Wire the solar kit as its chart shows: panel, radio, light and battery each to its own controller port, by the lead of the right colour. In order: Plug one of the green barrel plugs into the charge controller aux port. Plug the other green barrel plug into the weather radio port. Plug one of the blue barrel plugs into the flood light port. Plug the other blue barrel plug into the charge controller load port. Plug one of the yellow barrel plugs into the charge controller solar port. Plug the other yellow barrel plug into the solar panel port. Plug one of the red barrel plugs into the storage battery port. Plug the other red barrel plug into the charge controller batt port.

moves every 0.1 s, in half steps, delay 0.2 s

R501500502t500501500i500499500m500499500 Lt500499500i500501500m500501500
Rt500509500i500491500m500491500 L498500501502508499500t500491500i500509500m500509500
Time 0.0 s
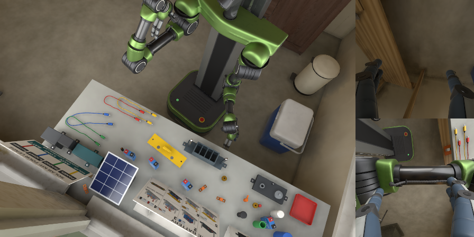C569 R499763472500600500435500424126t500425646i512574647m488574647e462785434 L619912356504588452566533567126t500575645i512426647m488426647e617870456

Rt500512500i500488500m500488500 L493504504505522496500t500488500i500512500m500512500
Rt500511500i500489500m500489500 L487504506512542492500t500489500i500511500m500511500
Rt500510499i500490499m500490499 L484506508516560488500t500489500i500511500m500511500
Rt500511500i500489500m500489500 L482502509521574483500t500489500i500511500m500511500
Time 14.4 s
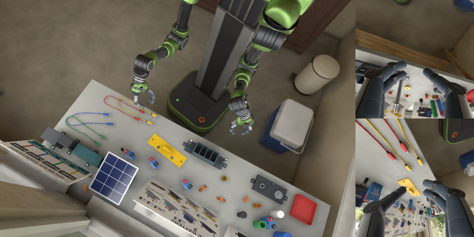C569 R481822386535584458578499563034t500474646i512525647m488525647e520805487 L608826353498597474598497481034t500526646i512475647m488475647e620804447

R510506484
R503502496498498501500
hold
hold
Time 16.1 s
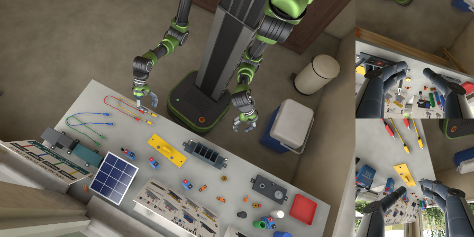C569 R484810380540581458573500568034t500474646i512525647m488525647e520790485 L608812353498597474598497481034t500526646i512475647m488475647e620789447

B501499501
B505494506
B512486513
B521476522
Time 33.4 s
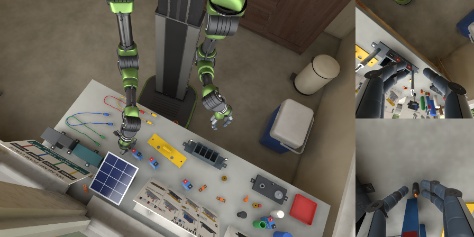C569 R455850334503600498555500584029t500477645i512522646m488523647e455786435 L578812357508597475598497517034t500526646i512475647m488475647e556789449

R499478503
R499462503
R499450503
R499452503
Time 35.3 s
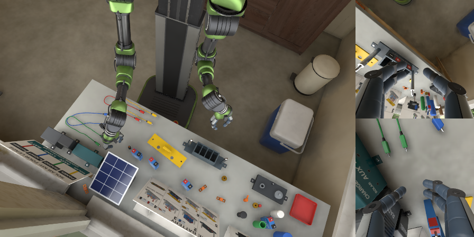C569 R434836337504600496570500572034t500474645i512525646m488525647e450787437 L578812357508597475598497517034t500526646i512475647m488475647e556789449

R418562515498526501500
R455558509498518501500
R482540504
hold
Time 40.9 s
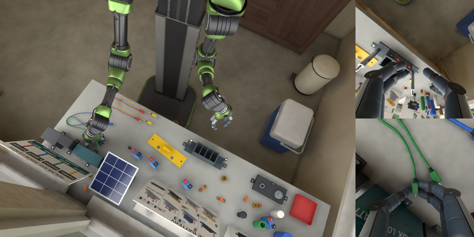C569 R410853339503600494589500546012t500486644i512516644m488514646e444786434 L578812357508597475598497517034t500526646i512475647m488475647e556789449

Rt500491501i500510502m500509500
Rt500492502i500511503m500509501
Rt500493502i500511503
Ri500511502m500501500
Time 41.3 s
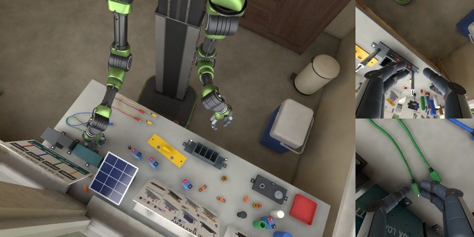C569 R410853339503600493589500546026t500478645i512521645m488522646e444786434 L578812357508596475598497517034t500526646i512475647m488475647e556789449

Rt500499500i500503501
Rt500505498i500497500m500495499
Rt500510497i500492499m500492498
Rt500514495i500489498m500490497
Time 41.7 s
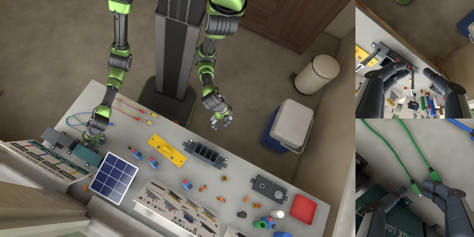C569 R410853339503600493589500546031t500476645i512525646m488524646e444786434 L578812357508596475598497517034t500526646i512475647m488475647e556789449

Rt500510497
Rt500492503i500502502m500504502
Rt500487505i500507503m500507503
Rt500487504i500509504m500508503
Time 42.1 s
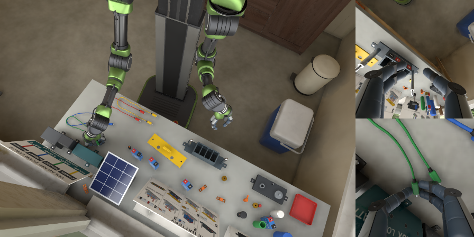C569 R410853340503600494589500546013t500486642i512516644m488517645e444786434 L578812357508597475598497517034t500526646i512475647m488475647e556789449

Rt500493502i500509503m500503501
Rt500495501
Ri500508502m500499499
Ri500508502
R502506504500494500500t500499500m500498499
R500506504500484500500t500501500i500504502m500499500
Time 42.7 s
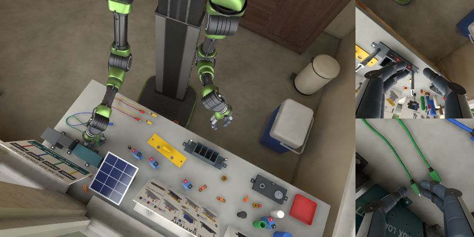C569 R410853339503600493589501546029t500475646i512520646m488522647e444786434 L578812357508596475598497517034t500526646i512475647m488475647e556789449

R501508506500474500500t500505498i500498500m500497499
R501508506502466499500t500509497i500495499m500495499
R499508507502466499500t500509497i500494498m500494498
R498508505500470500500t500499501i500502501m500502501
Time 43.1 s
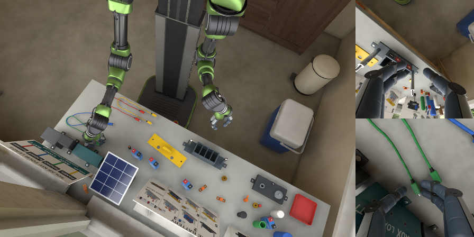C569 R410853339504600494584500554025t500478645i512520646m488520646e444786435 L578812357508597475598497517034t500526646i512475647m488475647e556789449

R495506504498480501500i500504502
Rt500494502i500506503
Rt500494502i500506503
Rt500495502i500506503
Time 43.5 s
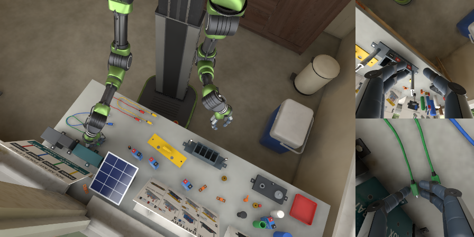C569 R410853340504600495575500566020t500482644i512518645m488520646e444786437 L578812357508596475598497517034t500526646i512475647m488475647e556789449

Rt500495502i500507503
R498500501
Ri500508503
Rt500496501
R501502502
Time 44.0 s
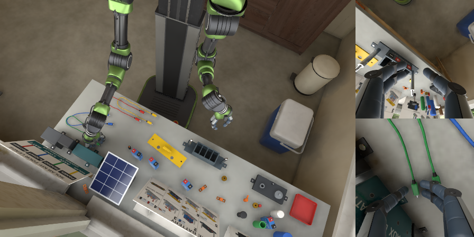C569 R410853340504600495574500567025t500478646i512519646m488521647e444787437 L578812357508597475598497517034t500526646i512475647m488475647e556789449

Ri500508502
Rt500498500i500507502m500499500
R502504504
R502506504t500499500i500506502
hold
Rt500506499i500498501m500495500
R502506504501500497500i500496500
Rt500507499i500495500m500495500
Rt500505500i500495500m500495500
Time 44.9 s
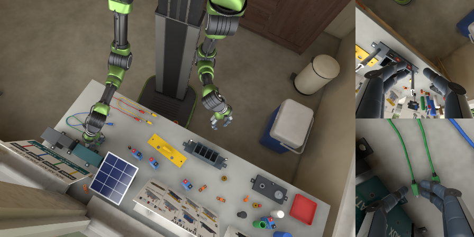C569 R410853340504600495574500567020t500481646i512519646m488517647e444787437 L578812357508596475598497517034t500526646i512475647m488475647e556789449

Rt500505500m500495500
R498506501498500501500t500505500i500495500m500495500
R499506503t500500499i500495500m500499500
Rt500499500
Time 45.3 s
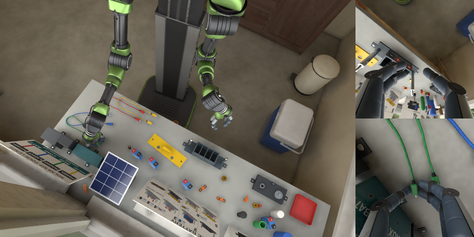C569 R410853340505600495574499567011t500486646i512515646m488513647e444786437 L578812357508597475598497517034t500526646i512475647m488475647e556789449

Ri500496500m500500499
Ri500496500
hold
Ri500499500
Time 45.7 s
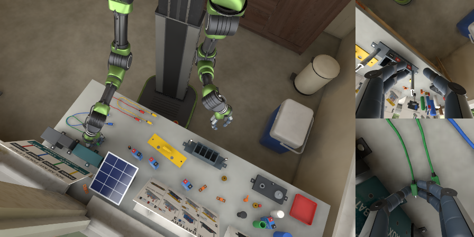C569 R410853340505600495574500567012t500484645i512513646m488514647e444787437 L578812357508596475598497517034t500526646i512475647m488475647e556789449

Rt500507497i500496498m500494498
Rt500516493i500489496m500487495
Rt500524487i500482492m500481491
Ri500482492
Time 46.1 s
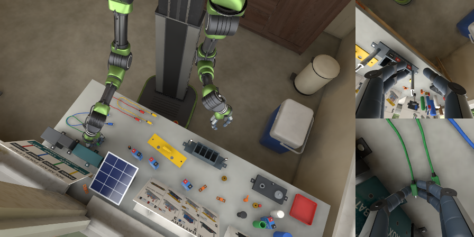C569 R410853340505600495574500567009t500487644i512512645m488512646e444787437 L578812357508597475598497517034t500526646i512475647m488475647e556789449

Rt500521489m500481491
hold
Rt500520490
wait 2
R499482503500506500500
R499458503501518497500
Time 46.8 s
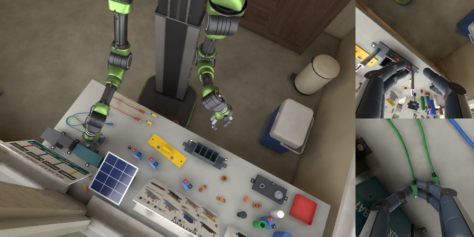C569 R410853340505600495574500567007t500488644i512512645m488512646e444787437 L578812357508596475598497517034t500526646i512475647m488475647e556789449

R500432500502540495500
R503416501505560493500
R509410500505576491500
R517412498505586488500
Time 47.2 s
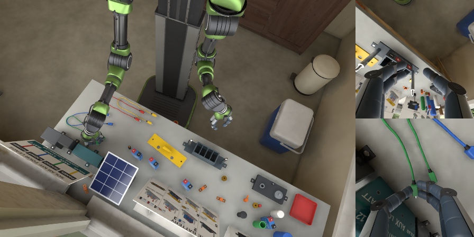C569 R410845340506600495585497553007t500488644i512512645m488512646e444786436 L578812357508596475598497517034t500526646i512475647m488475647e556789449

R539438492503590487500
R556470488503590487500
R551514486503588487500
R533544486501584488500
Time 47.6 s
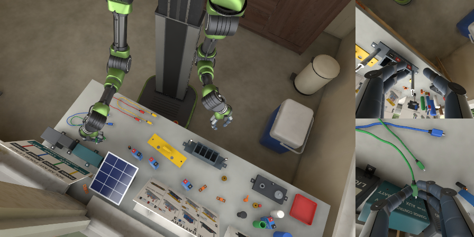C569 R415834339510599493599490507007t500488644i512512645m488512646e444784429 L578812357508596475598497517034t500526646i512475647m488475647e556789449

R510554480499576489500
R494550474500564491500
R483536470499546494500
R481524471498530496500
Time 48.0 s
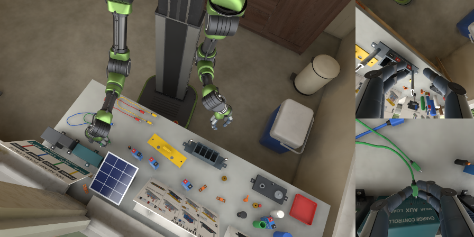C569 R419841336512599488593485468007t500488644i512512645m488512646e444781423 L578812357508597475598497517034t500526646i512475647m488475647e556789449

R489512481
hold
R499500498
hold
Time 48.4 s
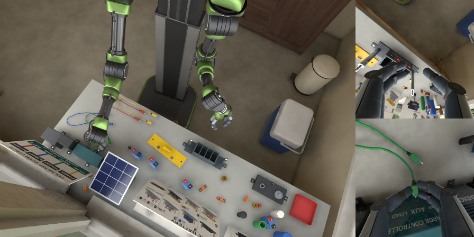C569 R417845332512598486586483452007t500488644i512512645m488512646e442776415 L578812357508597475598497517034t500526646i512475647m488475647e556789449

hold
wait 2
R497500499t500519491i500481492m500480491
R496500495
R494498492498498501500
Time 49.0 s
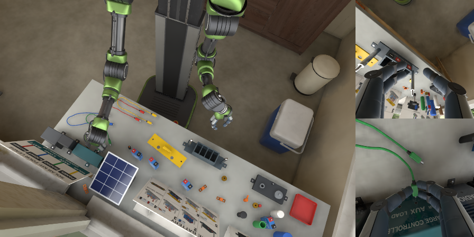C569 R417845331512598486586483452007t500488644i512512645m488512646e442776415 L578812357508597475598497517034t500526646i512475647m488475647e556789449

R493498490498496501500
R493498490
R493498490
R493498490
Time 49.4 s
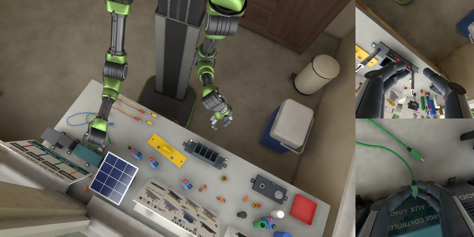C569 R415845330512598485587483453007t500488644i512511646m488512646e441775414 L578812357508596475598497517034t500526646i512475647m488475647e556789449

R493498490
R494498492
hold
hold
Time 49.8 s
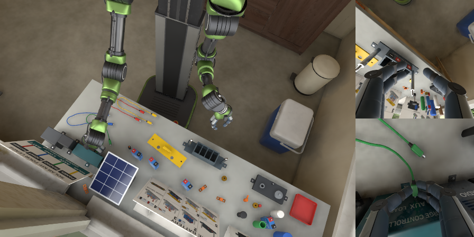C569 R414845328512598486587483454007t500488644i512511646m488512646e441774412 L578812357508596475598497517034t500526646i512475647m488475647e556789449

hold
hold
R497500495
R496500491
R494498487
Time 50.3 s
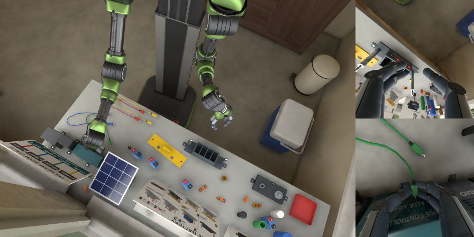C569 R414845328512598486587483454007t500488644i512511646m488512646e441773411 L578812357508596475598497517034t500526646i512475647m488475647e556789449

R491498487
R490498485
R489498481
R488498479
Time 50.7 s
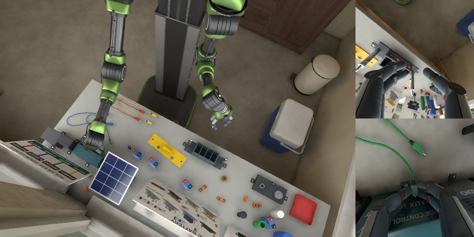C569 R414845327512598486587483454007t500488644i512511646m488512646e440772410 L578812357508596475598497517034t500526646i512475647m488475647e556789449

R488498479t500521489i500483492m500482492
R488498479
hold
hold
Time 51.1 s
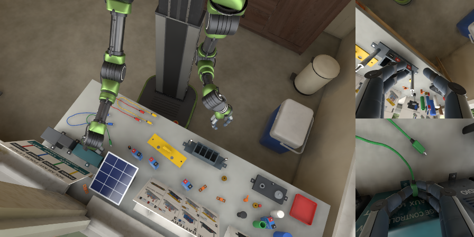C569 R414845327512598486587483454007t500488644i512511646m488512646e440771408 L579812358508596475598497517034t500526646i512475647m488475647e556789449

hold
R496498491
R500498500t500516492i500487494m500486494
R501498502t500506498i500495499m500495499
R501498502t500499500i500501500m500501500
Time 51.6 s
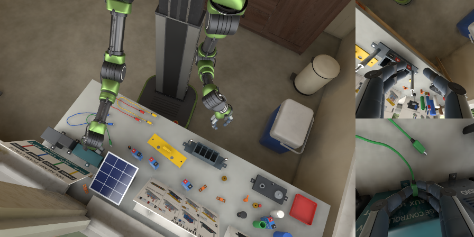C569 R414845327512598486587483455007t500488644i512511646m488512646e440772409 L579812358508596475598497517034t500526646i512475647m488475647e556789449

Rt500498500i500502500m500502500
Rt500497500i500503500m500503500
Rm500503500
Rm500503500
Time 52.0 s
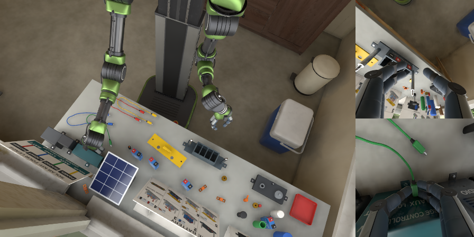C569 R414845327512598485587483454011t500485644i512514646m488513646e440773410 L578812357508597475598497517034t500526646i512475647m488475647e556789449

Rt500501500
Rt500501500m500503501
R504496503m500503501
R504496505t500500501i500496500m500503501
R504498505t500501502
Rt500502501i500495500
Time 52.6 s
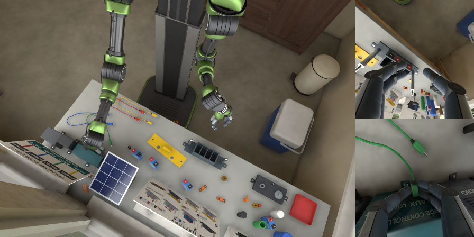C569 R414845327512598485587483454013t500485644i512515646m488515646e440773411 L578812357508596475598497517034t500526646i512475647m488475647e556789449

Rt500498500i500495500
Rt500501500i500499500m500499500
Rt500511496i500493497m500493498
R500500504t500520491i500487494m500486495
hold
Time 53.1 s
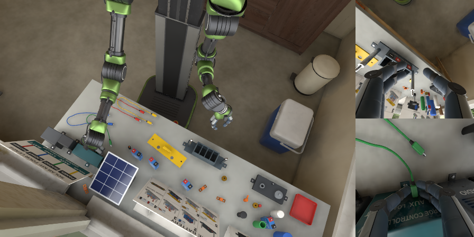C569 R414845327512598485587483454013t500484646i512511647m488516646e441773411 L578812357508596475598497517034t500526646i512475647m488475647e556789449

Rt500517492i500486493
Rt500516493
hold
Ri500485494
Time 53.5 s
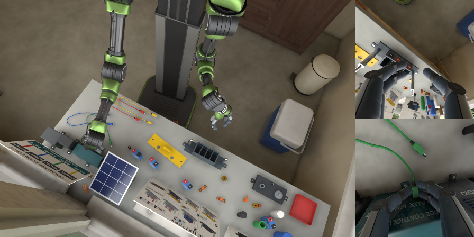C569 R414845328512598485587483454007t500488644i512511646m488513645e441773411 L578812357508597475598497517034t500526646i512475647m488475647e556789449

Rt500518492i500483493m500488495
Rt500520490i500482492m500486494
Rt500522488i500480490m500484493
R500498500t500522489
R498498496
R496498493t500516493i500484493m500488495
R496498491t500515494i500485494m500490496
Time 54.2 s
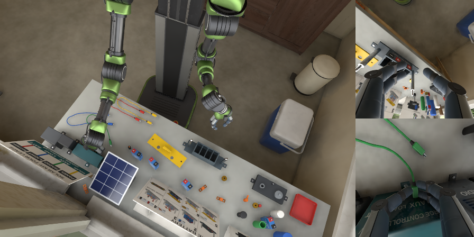C569 R414845328512598485587483454007t500488644i512511646m488512645e440773411 L578812357508596475598497517034t500526646i512475647m488475647e556789449

R492496488t500517492i500483493m500488495
R490496485t500520490i500481491m500486494
R490496485t500522489i500479490m500484493
hold
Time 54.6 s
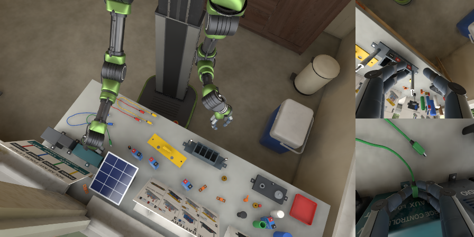C569 R414845327512598486587483454007t500488644i512511646m488512645e440772409 L578812357508596475598497517034t500526646i512475647m488475647e556789449

Rt500522488i500481491
hold
hold
R496496493
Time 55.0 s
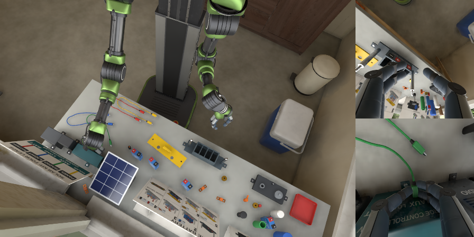C569 R414845327512598487587483454007t500488644i512512646m488512645e440771409 L579812357508596475598497517034t500526646i512475647m488475647e556789449

R500496500
R502496504
R504498507
hold
hold
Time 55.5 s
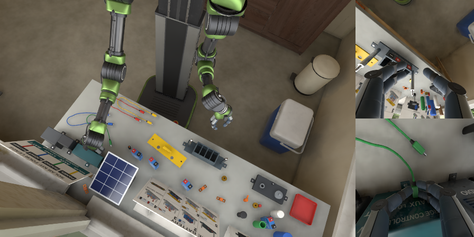C569 R414845327512598486587483454007t500488644i512512646m488512645e440773411 L578812357508597475598497517034t500526646i512475647m488475647e556789449

Rt500517492i500485493m500488495
Ri500485494m500489496
Rt500519491i500483493m500487495
Rt500521489i500481491m500485493
R502498504t500522489m500484493
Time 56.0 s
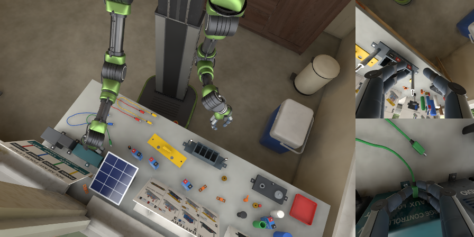C569 R414845327512598485587483454007t500488644i512512646m488513645e441773411 L578812357508597475598497517034t500526646i512475647m488475647e556789449

R501498502
R500498500
R499498498
hold
R499498498t500517492i500485494m500488495
Rt500509496i500492497m500494498
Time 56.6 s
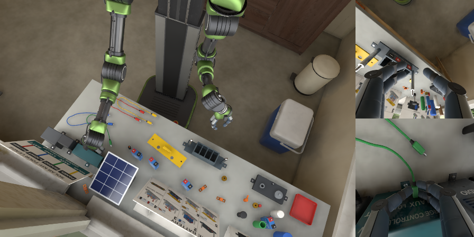C569 R414845327512598486587483454007t500488644i512512646m488513645e440773411 L578812357508596475598497517034t500526646i512475647m488475647e556789449

R500498500t500501500i500499500m500499500
Rt500499500i500501500m500501500
Rt500498500i500503500m500503500
Rt500497500i500503500m500504500
hold
R501498502m500503500
Rm500503500
